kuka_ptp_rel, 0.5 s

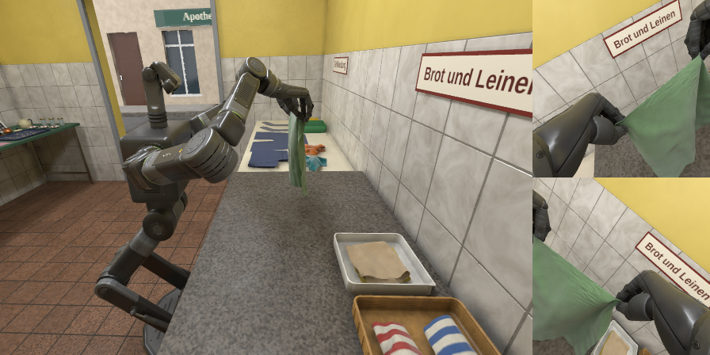R joints 114 40 -69 102 -110 80 -131, 519 -110 428, 37 12 -92, 89 25 38, 0, tips 13 47 123, 21 52 126, 3 53 126, -13 47 121, -28 49 109. L joints 111 48 -71 108 74 -70 56, 514 121 395, 31 -29 -90, -91 18 -37, 0, tips 14 -44 124, 22 -50 126, 5 -48 125, -12 -46 122, -28 -49 110. Torso joints 290. Base. Camera 376 -971 604, 2 91 -41, 100 -3 -3

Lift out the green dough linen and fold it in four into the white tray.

R: PTP_REL {A1 -0.14, A2 1.49, A3 0.75, A4 1.26, A5 0.32, A6 -1.11, A7 -1.34}
L: PTP_REL {A1 3.94, A2 -3.39, A3 0.55, A4 -3.93, A5 0.08, A6 -4.01, A7 -4.24}
